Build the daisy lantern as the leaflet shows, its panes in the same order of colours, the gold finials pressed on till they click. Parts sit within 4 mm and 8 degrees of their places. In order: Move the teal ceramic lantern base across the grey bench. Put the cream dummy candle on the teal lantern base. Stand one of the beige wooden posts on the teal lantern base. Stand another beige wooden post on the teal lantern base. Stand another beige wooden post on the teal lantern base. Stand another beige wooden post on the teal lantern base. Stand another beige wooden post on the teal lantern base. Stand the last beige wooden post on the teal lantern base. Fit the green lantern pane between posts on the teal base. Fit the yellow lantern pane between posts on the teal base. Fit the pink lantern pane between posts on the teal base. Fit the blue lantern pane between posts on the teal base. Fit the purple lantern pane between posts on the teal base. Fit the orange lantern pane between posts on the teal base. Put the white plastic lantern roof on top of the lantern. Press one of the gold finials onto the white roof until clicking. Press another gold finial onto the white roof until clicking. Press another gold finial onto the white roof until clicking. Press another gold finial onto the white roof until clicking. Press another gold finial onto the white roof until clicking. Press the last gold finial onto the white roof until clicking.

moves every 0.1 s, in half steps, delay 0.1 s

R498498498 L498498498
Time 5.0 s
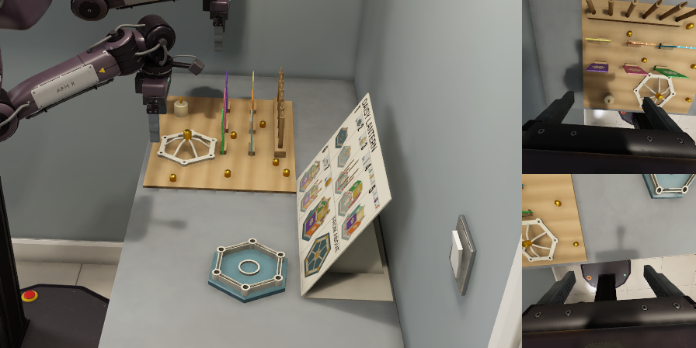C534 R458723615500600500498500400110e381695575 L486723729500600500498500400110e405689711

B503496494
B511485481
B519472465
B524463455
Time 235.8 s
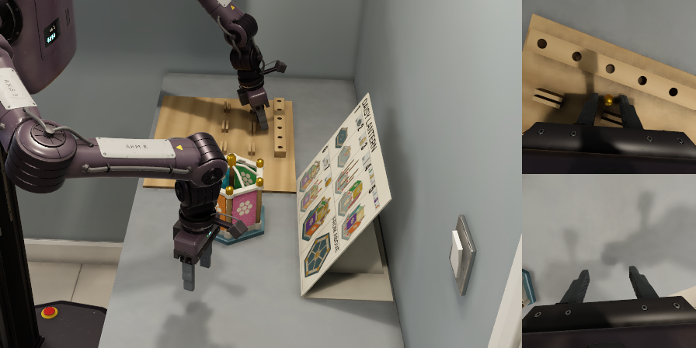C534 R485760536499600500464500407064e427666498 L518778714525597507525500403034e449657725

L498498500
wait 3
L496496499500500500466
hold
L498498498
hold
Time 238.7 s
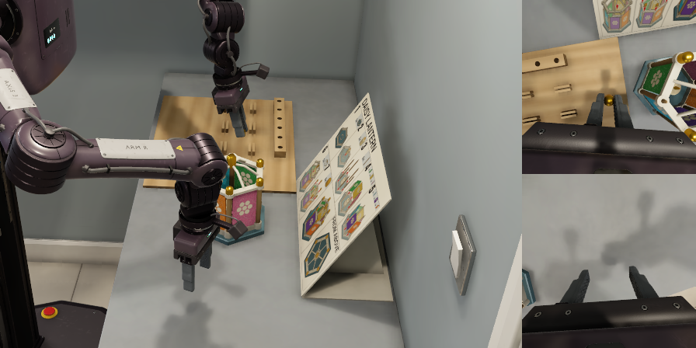C534 R485760535499600500464500407064e427667498 L503745646525597492469500405015e462648714

L482474427498518500500e535488454
L484482441498514500500e528490461
L488490456500510500500
L492502471500506500500
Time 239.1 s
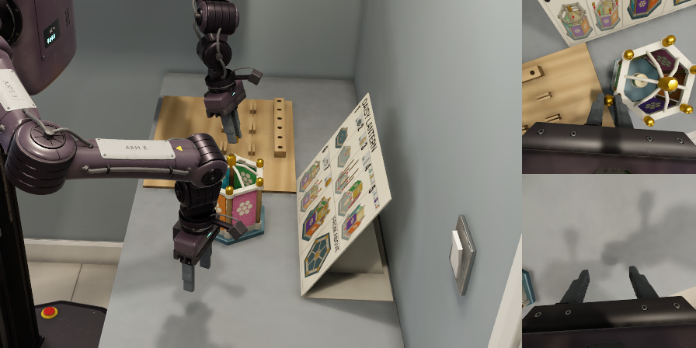C534 R485760535499600500464500407064e427667498 L500740632524596489458500409015e467646707

L494510487
L496510497
hold
hold
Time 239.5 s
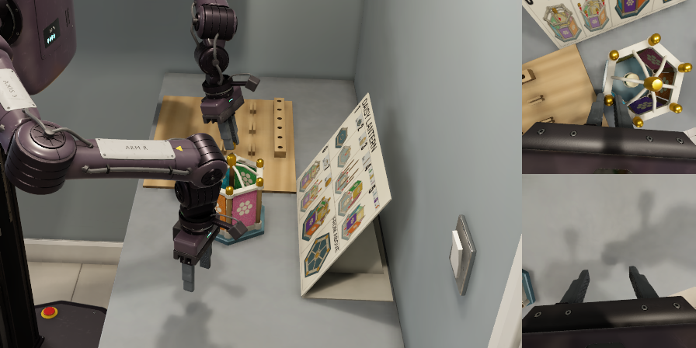C534 R485760535499600500464500407064e427667498 L499742628523597488456500410015e469647704

hold
hold
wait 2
L499500504
hold
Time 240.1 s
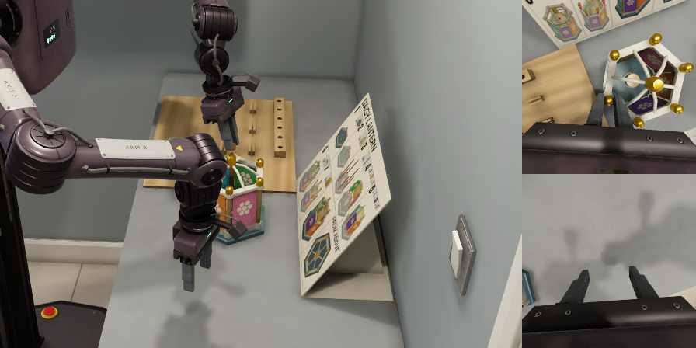C534 R485760535499600500464500407064e427667498 L499742628524596488456500410015e469647704

hold
hold
L498506502
L498512502
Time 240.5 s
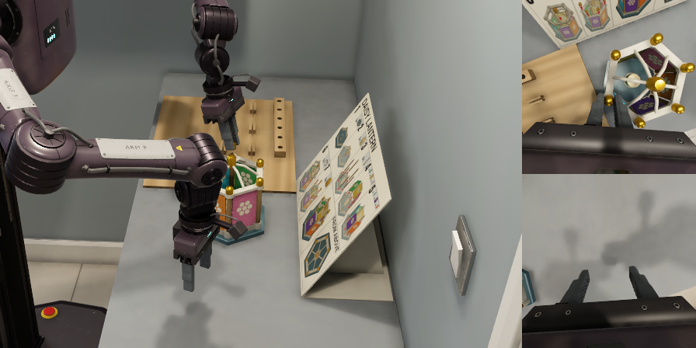C534 R485760535499600500464500407064e427667498 L499742628524596488456500410015e469648704

L498514502
L498512502
L498512502
L498512500
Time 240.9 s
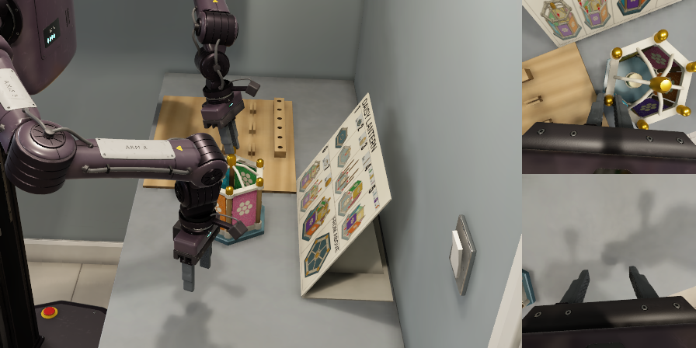C534 R485760535499600500464500407064e427667498 L499746628524597488456500410015e469649704

L498514500
L498516502
L495520505
L497526508
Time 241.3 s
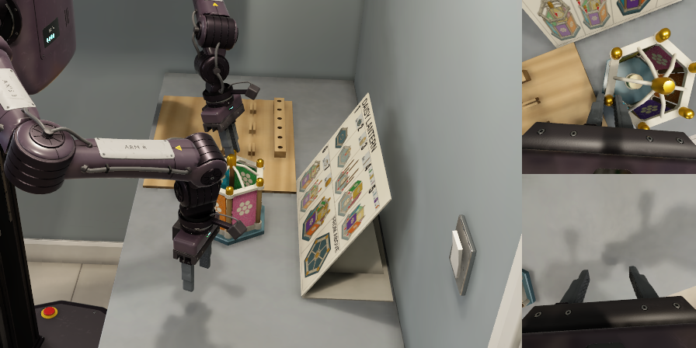C534 R485760535500600500464500407064e427666498 L499747628525596488456500410015e469650704

L497526508
L495524507
L493514505
L494502503
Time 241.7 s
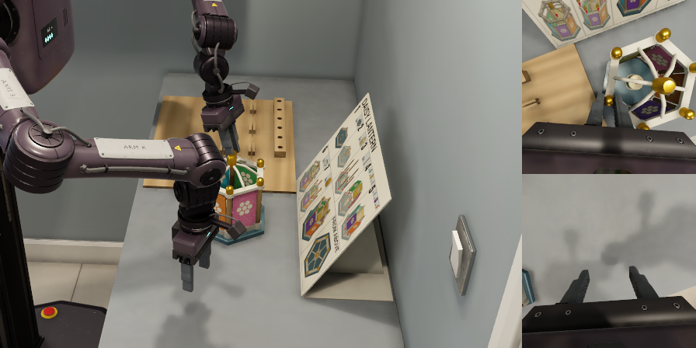C534 R485760535500600500464500407064e427667498 L499747628525596488456500410015e468651704

hold
L496502501
hold
hold
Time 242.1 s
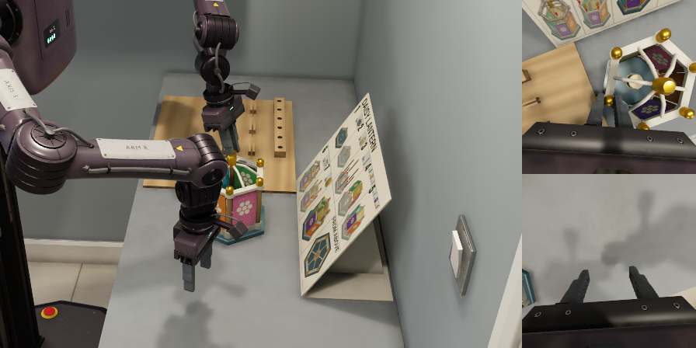C534 R485760535499600500464500407064e427667498 L499747628524596488456500410015e469651704

L495502503500500502535
hold
hold
L496502501
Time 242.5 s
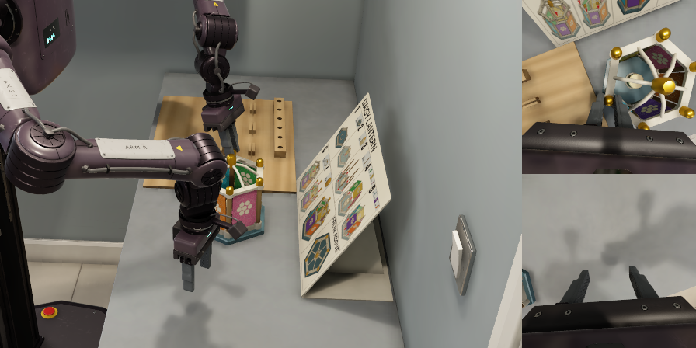C534 R485760535499600500464500407064e427667498 L499747628524596488456500410022e468651704

hold
hold
L498496500
L498474500
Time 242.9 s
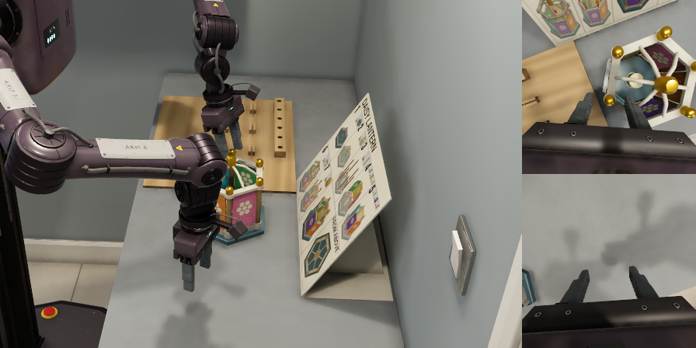C534 R485760535499600500464500407064e427667498 L499747628523597488456500410050e468651704

L498446502e500472502
L495428503e499460508
L493420507
L485426520
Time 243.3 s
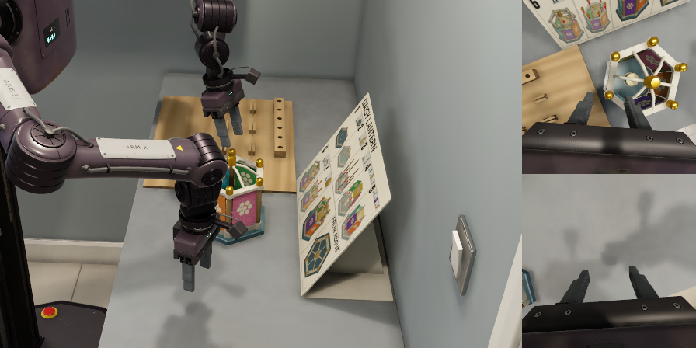C534 R485760535499600500464500407064e427666498 L499736629523597488456499410050e468645705

L477438537
L469456550
L464472558
L464484556
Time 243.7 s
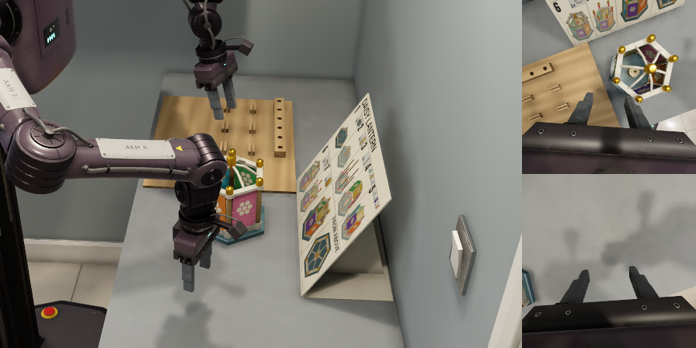C534 R485760535499600500464500407064e427666498 L493724637523596488456499410050e462640714

L469488548
L475492537
L480492528
L488494516
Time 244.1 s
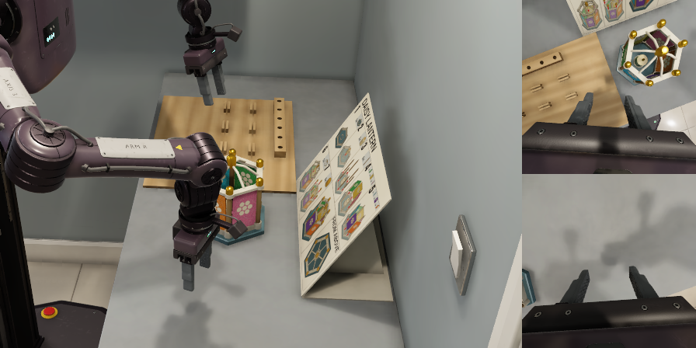C534 R485760536499600500464500407064e427666498 L488721647523596488456499410050e452640724

hold
hold
L498500500
hold
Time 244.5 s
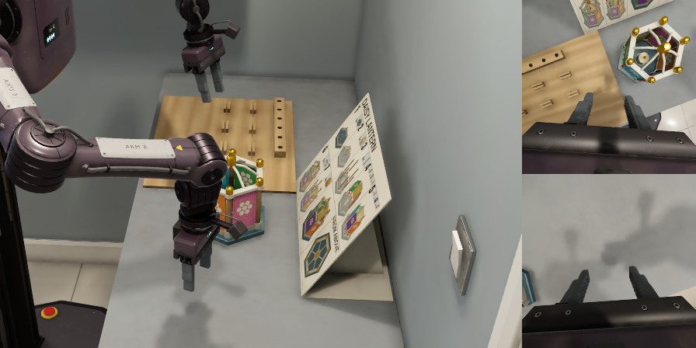C534 R485760535499600500464500407064e427666498 L487721648523597488456499410050e449640726

hold
L496500499
hold
hold
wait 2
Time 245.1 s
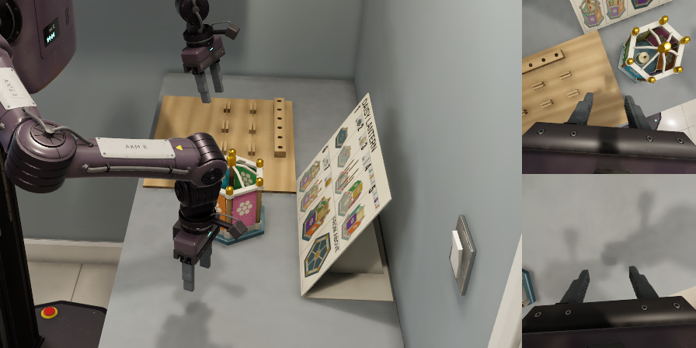C534 R485760536499600500464500407064e427666498 L487721648523597488456499410050e450640726

hold
hold
hold
hold
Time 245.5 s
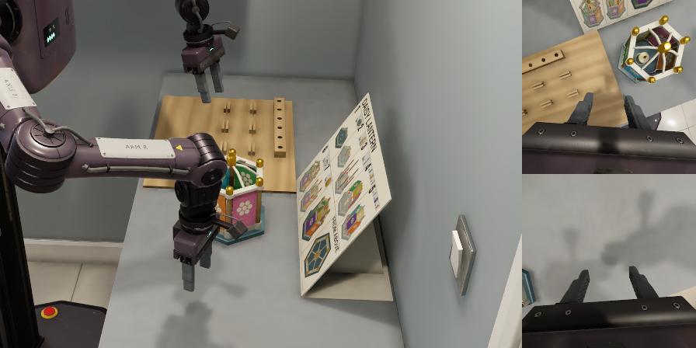C534 R485760535499600500464500407064e427666498 L487721648523597488456499410050e450640725

done
